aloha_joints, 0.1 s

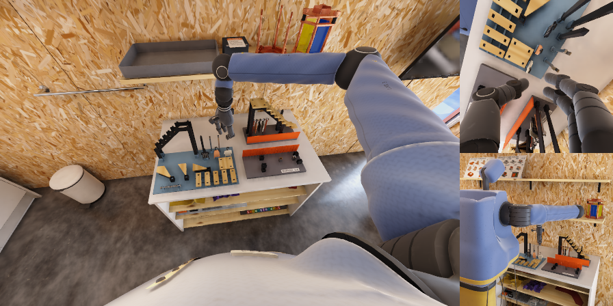R joints 87 29 -94 103 -84 -10 138, 758 -83 213, 10 -1 -99, 90 42 9, 28, tips 0 -26 176, 15 24 178, -15 24 178. Torso joints 792. Head -9 52. Camera 132 -17 841, 61 -9 -79, -15 -99 0
[1.519, 0.514, -1.637, 1.798, -1.471, -0.167, 2.415, 0.18, 0.000, -0.026, 0.176, 0.015, 0.024, 0.178, -0.015, 0.024, 0.178, 0.792, -0.149, 0.900]

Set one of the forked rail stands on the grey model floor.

[1.508, 0.447, -1.638, 1.708, -1.458, -0.180, 2.401, 0.18, 0.000, -0.026, 0.176, 0.015, 0.025, 0.178, -0.015, 0.025, 0.178, 0.792, -0.148, 0.900]
